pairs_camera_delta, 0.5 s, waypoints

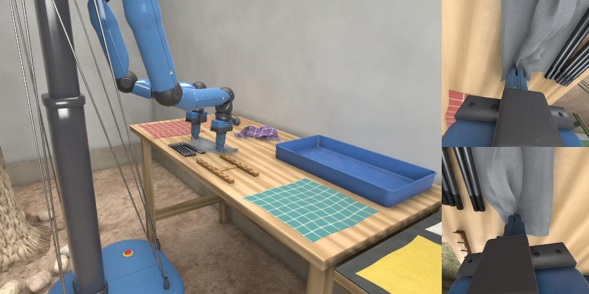R -5 1 1406, -10 96 27, 63 -15 76, 2. L -124 -50 1546, -10 95 28, -68 14 -72, 3. Base. Camera 478, 1 -95 -32

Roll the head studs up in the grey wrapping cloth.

R: position x=+4 y=+1 z=+6 rotation rx=-0.2 ry=+0.0 rz=+0.0 grip=+28 | L: position x=+5 y=+0 z=+5 rotation rx=+0.1 ry=+0.0 rz=+0.0 grip=+27 | base forward=+0 left=+0 turn_left=+0.0
